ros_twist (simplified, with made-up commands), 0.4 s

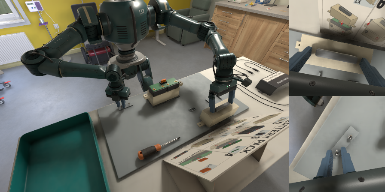R 375 -205 39, 0 1 -100, 65 76 1, 19. L 654 204 93, 34 0 -94, -1 -100 -1, 110. Base. Camera 865 -293 571, -65 30 -70, 45 89 -3

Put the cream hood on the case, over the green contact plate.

right_twist: {linear: {x: 0.000, y: 0.000, z: 0.000}, angular: {x: 0.00, y: 0.00, z: 0.00}}
right_gripper: {position: 0.000}
left_twist: {linear: {x: 0.000, y: 0.000, z: 0.000}, angular: {x: 0.00, y: 0.00, z: 0.00}}
left_gripper: {position: 0.050}
cmd_vel: {linear: {x: 0.000, y: 0.000}, angular: {z: 0.000}}
